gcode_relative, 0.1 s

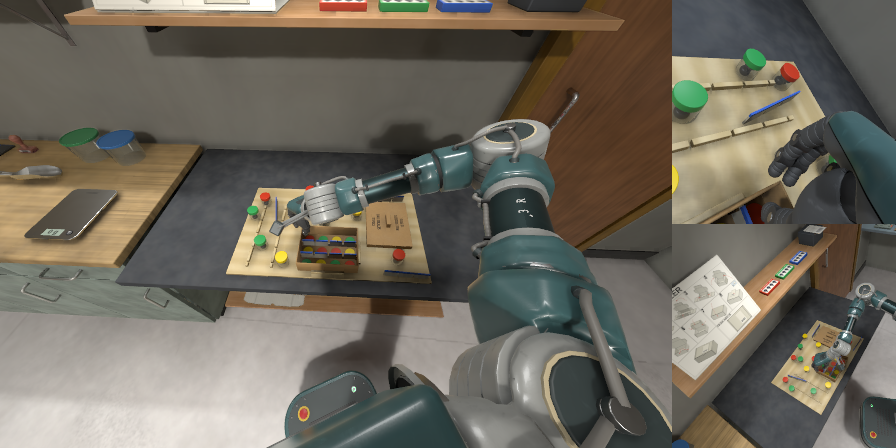R 530 -78 84, 5 1 -100, 97 24 5, 21, tips 15 29 124, 24 64 126, 6 65 125, -10 40 66, -21 39 59. Base. Head -21 52. Camera 124 -31 608, 57 -22 -79, -36 -93 0

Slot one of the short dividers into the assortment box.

G91 G1 X7.6 Y2.8 Z-0.4 A0.0 B0.3 C4.2 S20.9
